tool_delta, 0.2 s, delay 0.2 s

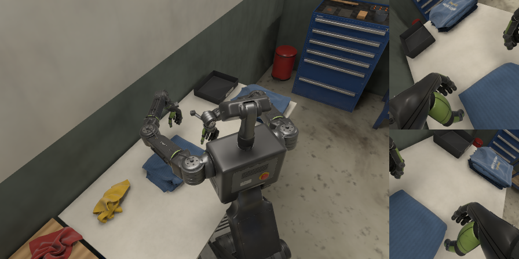R -5 1156 1005, -32 92 -23, 49 37 79, 48, tips 15 15 124, 21 78 125, 4 79 125, -13 79 122, -27 81 110. L -186 1154 1143, -14 92 -37, -64 -37 -68, 48, tips 15 -15 124, 21 -78 125, 4 -79 125, -13 -79 121, -28 -81 109. Base. Camera 1294, -4 73 69, 100 6 0

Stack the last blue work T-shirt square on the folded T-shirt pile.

R503511531500500500501t500500500i500500500m501500500r500499500l500499500 L498486530500500500501t500500500i500500500m500501500r500501500l500500500 B500500500
